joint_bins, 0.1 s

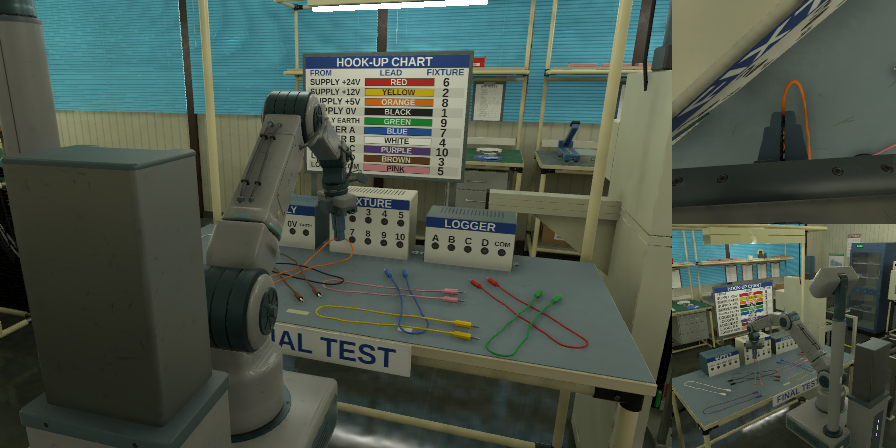R joints -2 46 1 69 -5 60 40, 712 17 70, 9 -6 -99, -58 -82 -1, 2. Torso joints 414. Base. Camera -499 -311 466, 93 26 -28, 27 -96 0

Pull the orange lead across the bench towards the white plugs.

129 124 130 120 129 143 121 0 128 128 128 128
